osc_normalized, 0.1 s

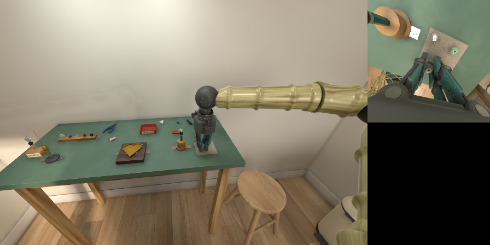R 607 -166 45, 0 0 -100, 8 -100 0, 13. Camera 139 -13 468, 84 -12 -53, -14 -99 0

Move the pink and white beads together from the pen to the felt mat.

[0.000, -0.004, -0.010, 0.000, 0.000, 0.000, 0.83]
